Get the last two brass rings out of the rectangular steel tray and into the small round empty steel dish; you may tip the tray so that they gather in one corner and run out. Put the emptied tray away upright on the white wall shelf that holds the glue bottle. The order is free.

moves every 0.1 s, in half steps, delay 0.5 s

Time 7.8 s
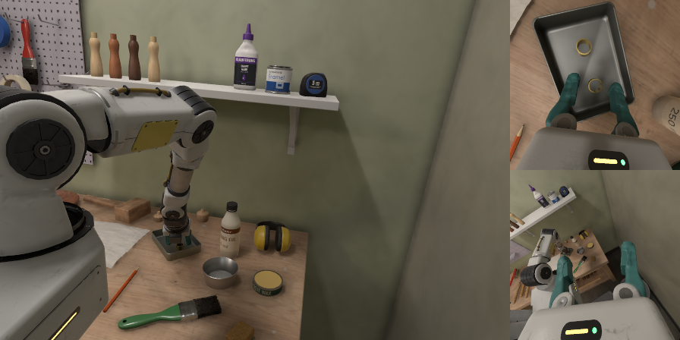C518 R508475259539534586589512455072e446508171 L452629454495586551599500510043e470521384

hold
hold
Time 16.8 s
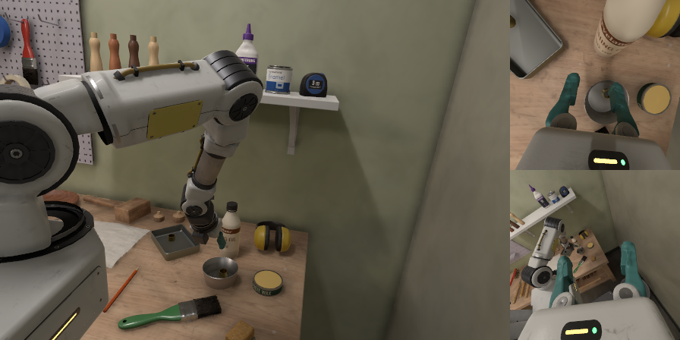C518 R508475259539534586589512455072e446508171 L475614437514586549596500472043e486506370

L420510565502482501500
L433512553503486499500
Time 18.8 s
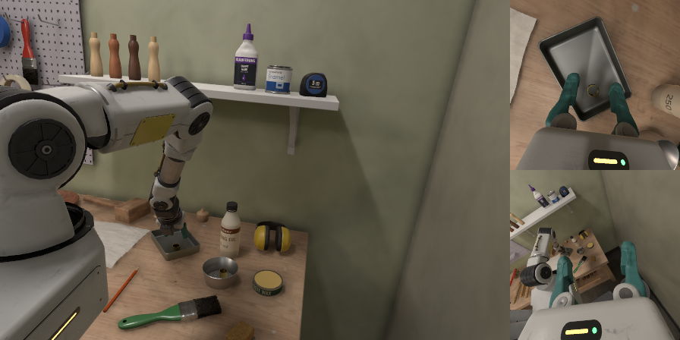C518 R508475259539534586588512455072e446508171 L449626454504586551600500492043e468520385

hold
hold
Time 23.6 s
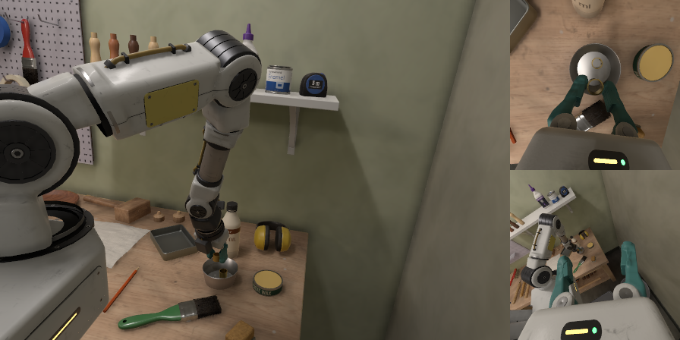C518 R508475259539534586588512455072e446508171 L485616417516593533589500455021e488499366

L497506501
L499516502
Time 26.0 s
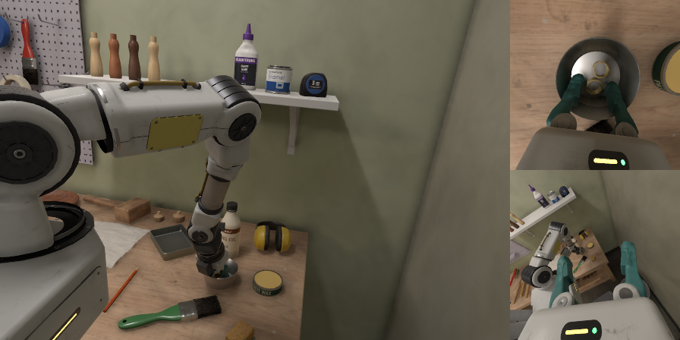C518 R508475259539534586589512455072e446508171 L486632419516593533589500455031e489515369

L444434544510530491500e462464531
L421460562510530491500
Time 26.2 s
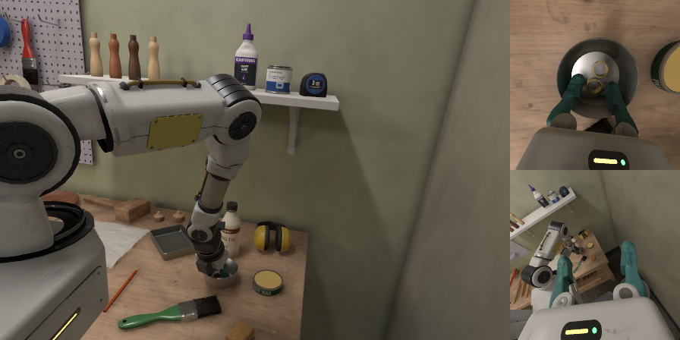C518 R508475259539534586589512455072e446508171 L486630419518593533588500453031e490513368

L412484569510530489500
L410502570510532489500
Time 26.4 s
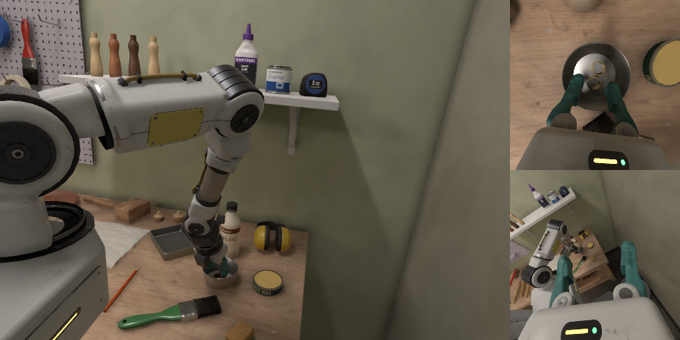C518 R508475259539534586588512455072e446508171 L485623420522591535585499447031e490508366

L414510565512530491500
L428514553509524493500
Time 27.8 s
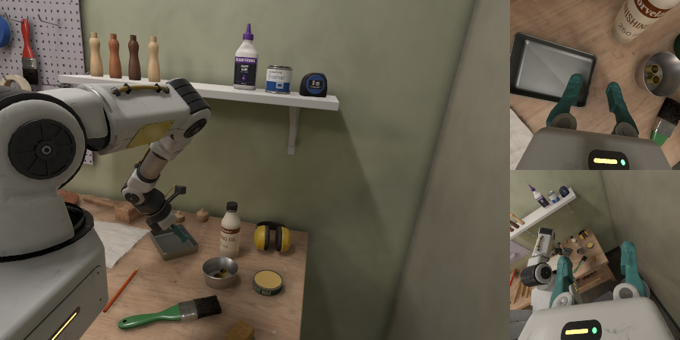C518 R508475259539534586589512455072e446508171 L456617443547582532557500418035e467518385

L497558501
L498546499
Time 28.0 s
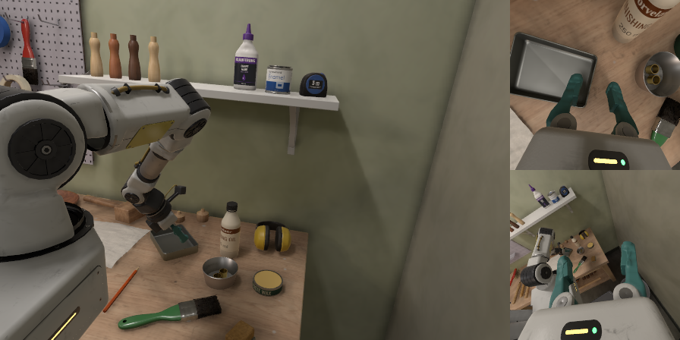C518 R508475259539534586589512455072e446508171 L456618444547582532557500418035e467519386

L498526499
L501510498
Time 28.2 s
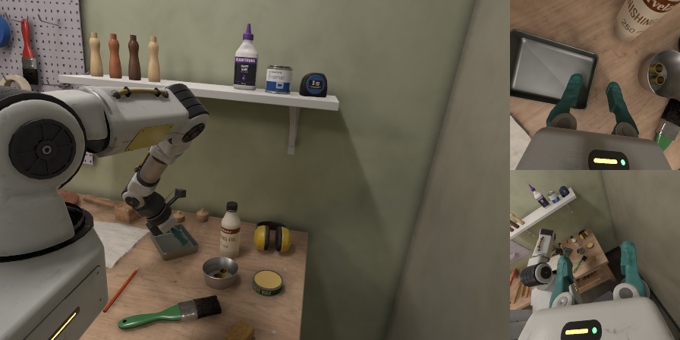C518 R508475259539534586589512455072e446508171 L456622444547582532556500417035e466522386

hold
hold
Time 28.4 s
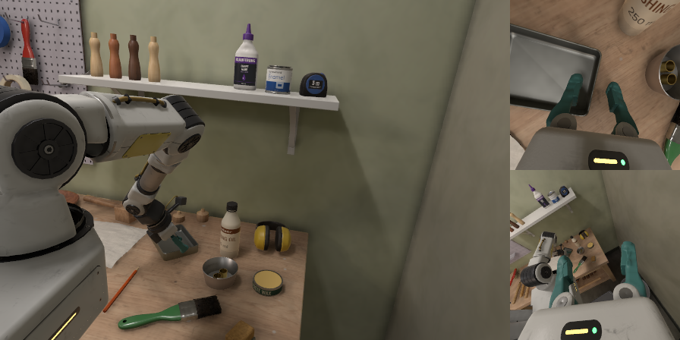C518 R508475259539534586589512455072e446508171 L456630444548582531555500416035e464528387

hold
L498498499500502500464
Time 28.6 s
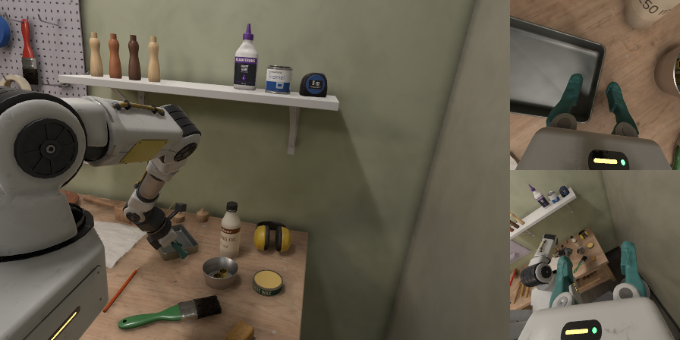C518 R508475259539534586589512455072e446508171 L456632444548582531555500416035e462531387

hold
hold
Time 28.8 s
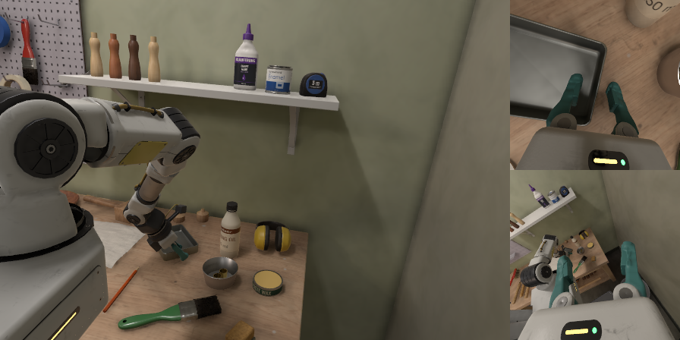C518 R508475259539534586589512455072e446508171 L456633444548582531555500417035e462531387

hold
hold
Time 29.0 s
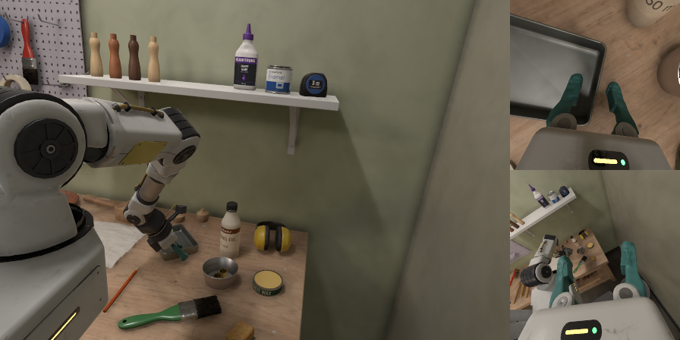C518 R508475259539534586589512455072e446508171 L456633444548582531555500417035e462531387

hold
hold
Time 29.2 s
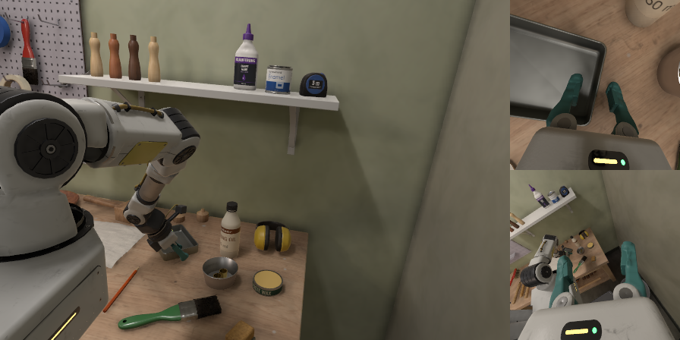C518 R508475259539534586589512455072e446508171 L456633444548582531554500416035e462531387

hold
L499484497
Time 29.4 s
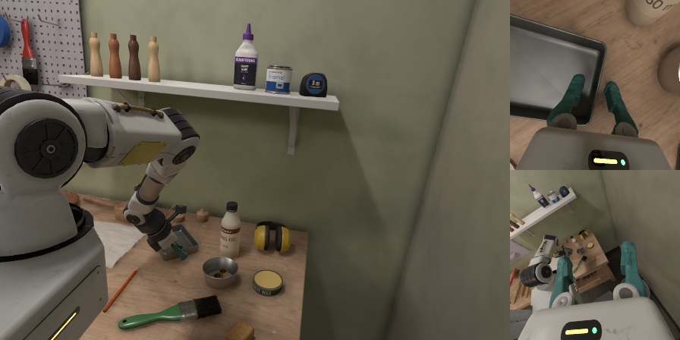C518 R508475259539534586589512455072e446508171 L456633444548582531554500416006e462531387

L499468497
L499440497e515448499
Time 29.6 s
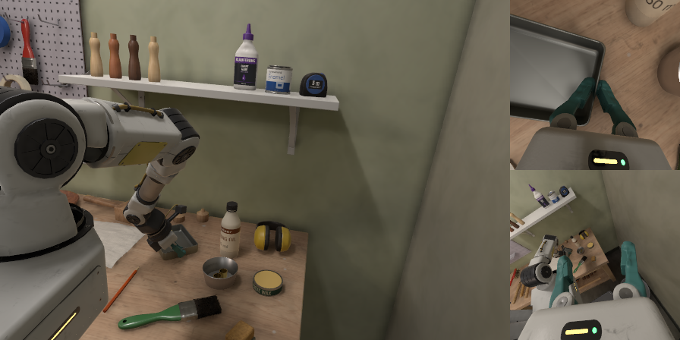C518 R508475259539534586589512455072e446508171 L456633444548582531554500416001e462531387

L499416496e520428498
L494396492500496500500
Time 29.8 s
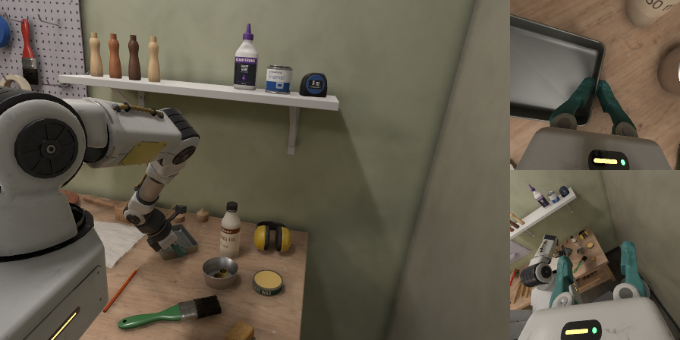C518 R508475259539534586589512455072e446508171 L456633444548582531554500416001e462531387

L492386487500492500500
L489380482500486500500
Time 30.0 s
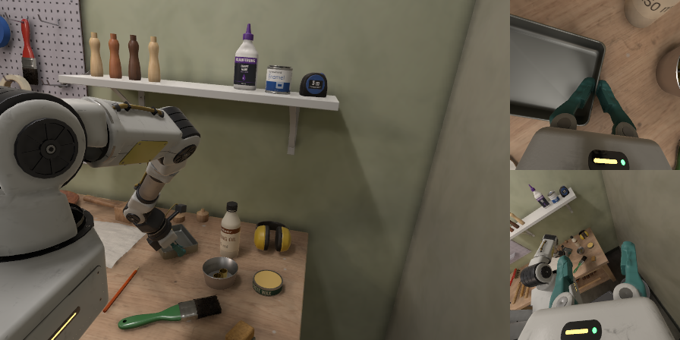C518 R508475259539534585589512455072e446508171 L456630444548582531554500416001e463529387

L486380478500484500500
L485382476501482498500
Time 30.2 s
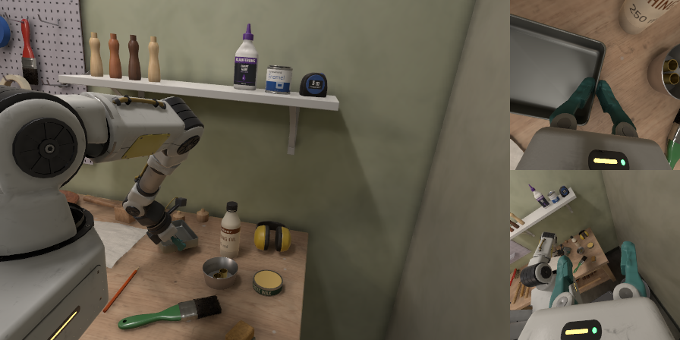C518 R508475259539534585589512455072e446508171 L456622444548582531555500416001e465522386

L484382478501480498500
L484382480500480500500
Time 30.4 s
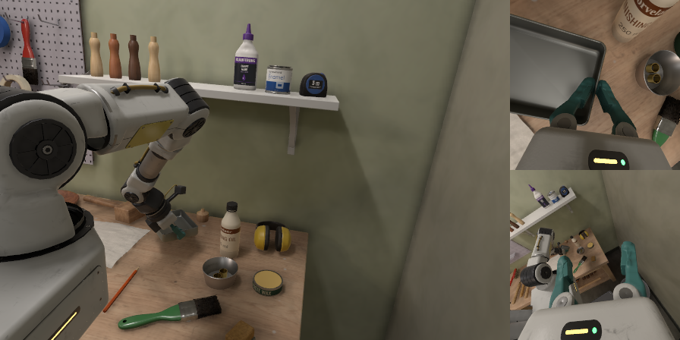C518 R508475259539534585588512455072e446508171 L455611443547582532557500418001e468513385

L485382482500482500500
L487380483500482500500
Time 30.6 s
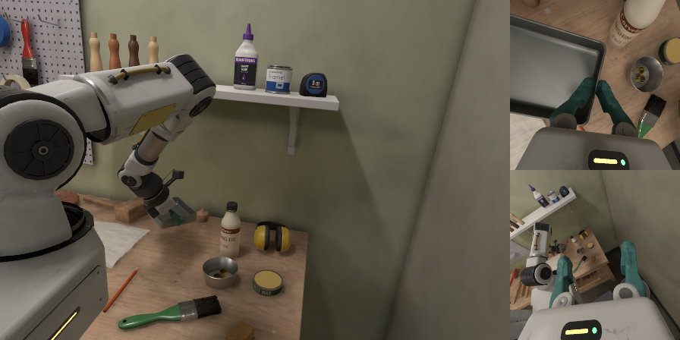C518 R508475259539534585588512455072e446508171 L454600441545582535562500421001e471503381

L486382485500482500500
L487382489500480500500
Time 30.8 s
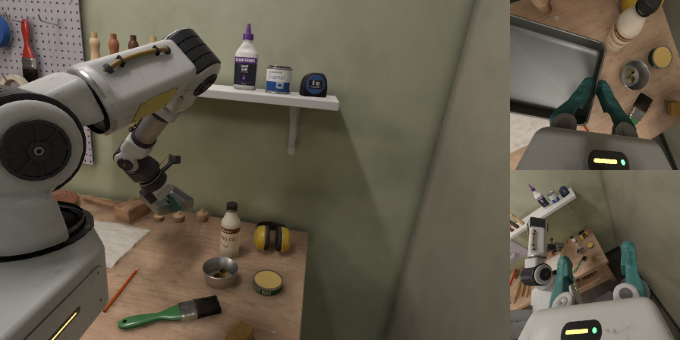C518 R508475259539534585589512455072e446508171 L453588439543582539567500426001e472494377

L488382492500480500500
L489380494500480500500
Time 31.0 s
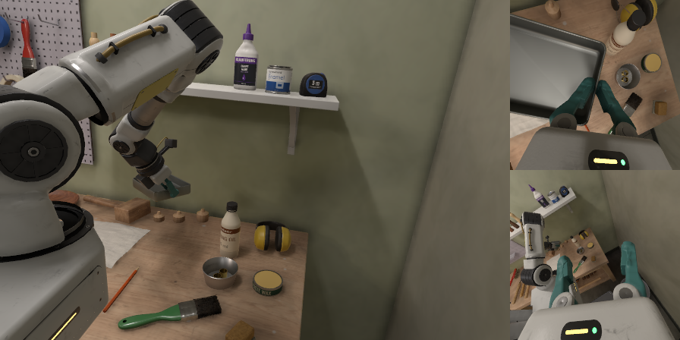C518 R508475259539534585588512455072e446508171 L451576437540582541572500430001e473485371

L489380496500482500500
L490380499500482500500
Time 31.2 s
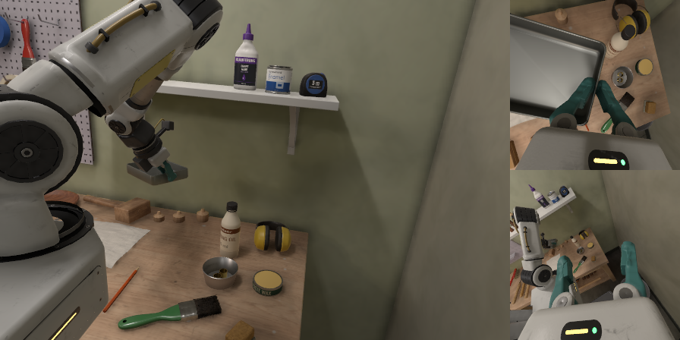C518 R508475259539534585588512455072e446508171 L450564435537582544576500435001e472477364

L489380500500480500500
L490378503500480500500
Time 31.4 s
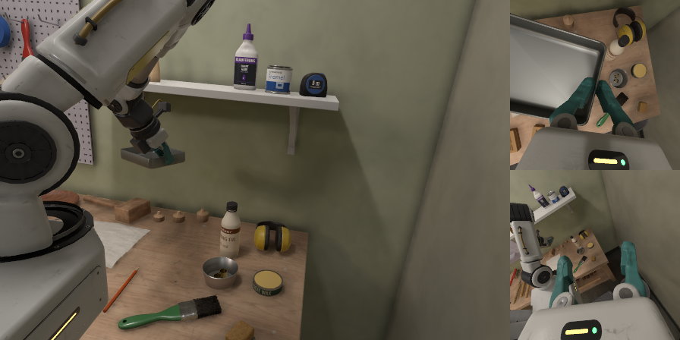C518 R508475259539534586588512455072e446508171 L449553434534582546581500441001e472470356

L492380506502480501500
L497380509502482501500
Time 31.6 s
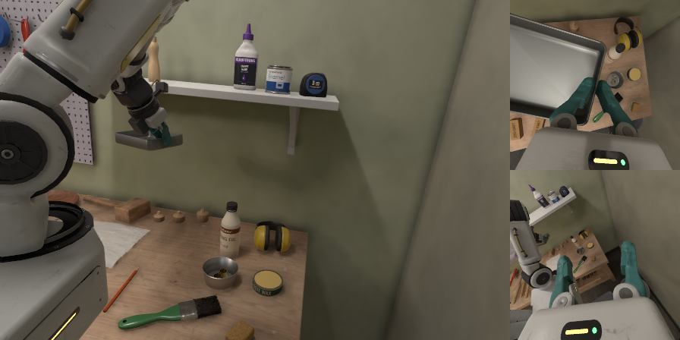C518 R508475259539534586588512455072e446508171 L448541434531582548584500446001e470466349

L507386517500482500500
L524404534500482500500
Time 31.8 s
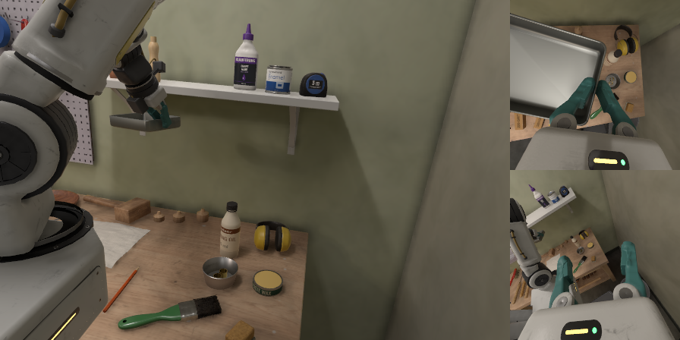C518 R508475259539534586589512455072e446508171 L447529434528582550588499452001e471463343

L543432553502482501500
L559466574502482501500
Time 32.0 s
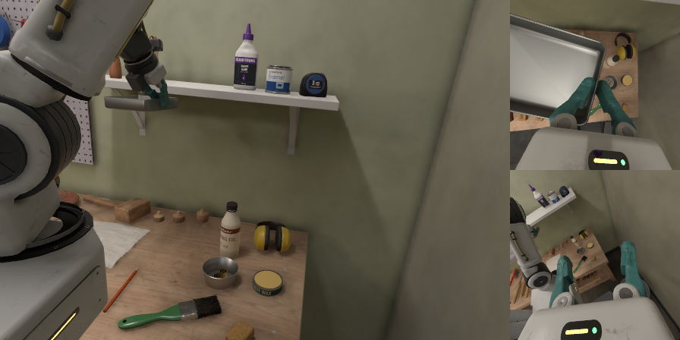C518 R508475259539534586588512455072e446508171 L446517434524582552591499458001e472463340

L567492587502482501500
L563506598502486501500
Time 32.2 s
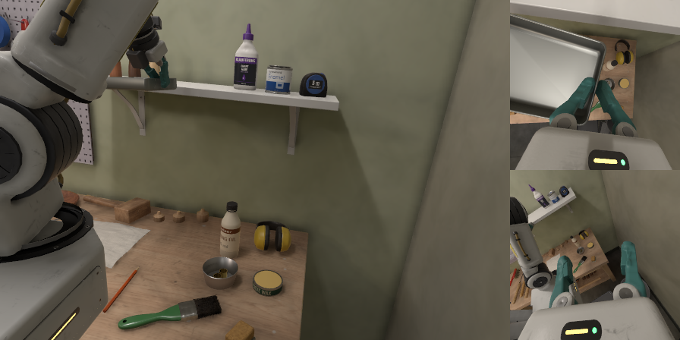C518 R508475259539534586588512455072e446508171 L447506435521582553593499464001e474464339

L554508606
L538504609
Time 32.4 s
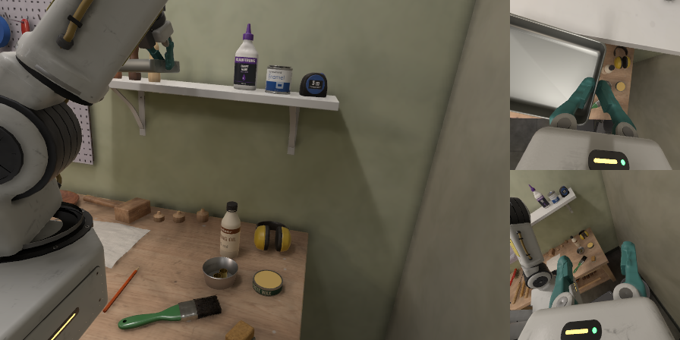C518 R507475259539534586589512455072e446508171 L451498440518582554595499470001e475466342

L526502609
L515502590
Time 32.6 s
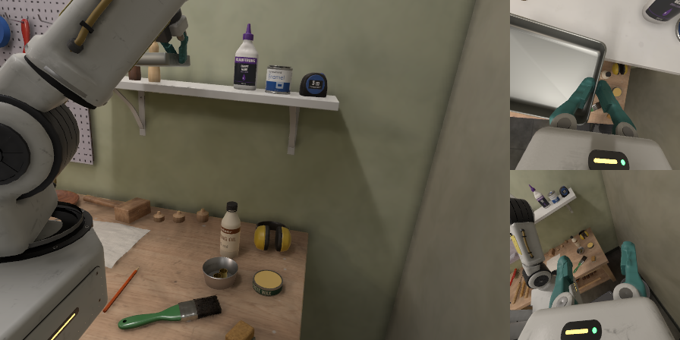C518 R508475259539534586589512455072e446508171 L457497448514583555597500476001e477469348

L510502567
L506498538
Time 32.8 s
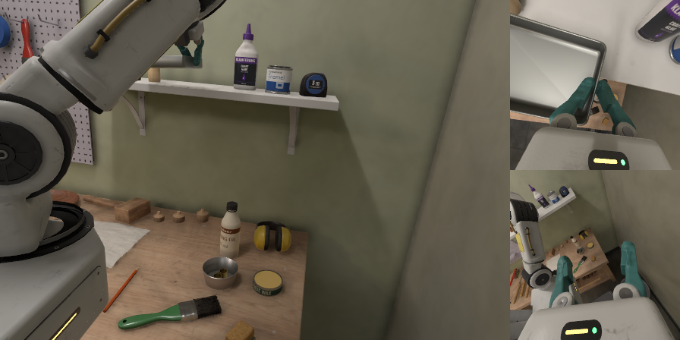C518 R508475259539534586589512455072e446508171 L464498459512583555598500479001e477474356

L502496513503500499500
hold
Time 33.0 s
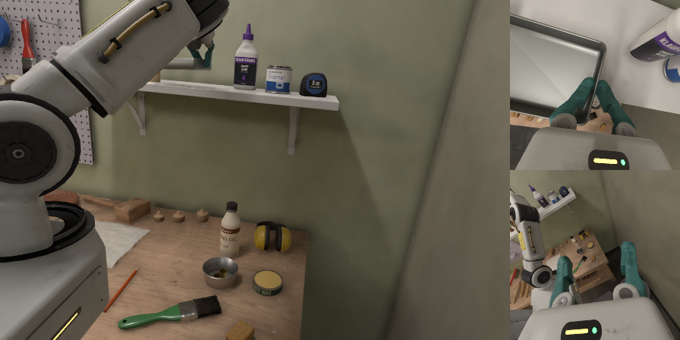C518 R508475259539534586589512455072e446508171 L467499470511583555598500479001e472480367

L499496497
hold
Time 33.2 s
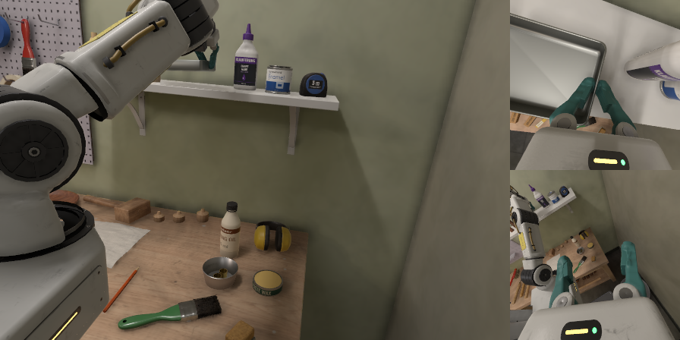C518 R508475260539534586589512455072e446508171 L468499477512583555598500479001e466484375

hold
hold
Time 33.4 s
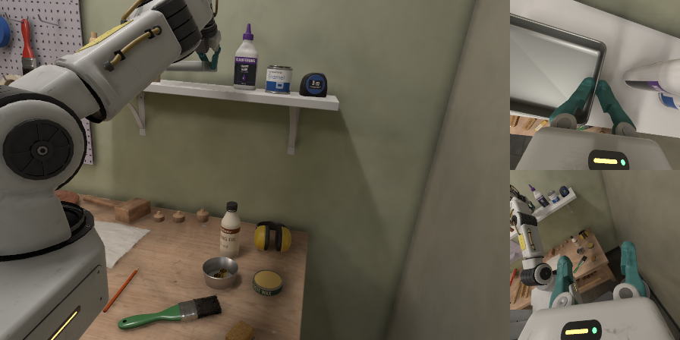C518 R507475260539534586589512455072e446508171 L468499480512582556598500479001e463486377

L497506497
L496514494
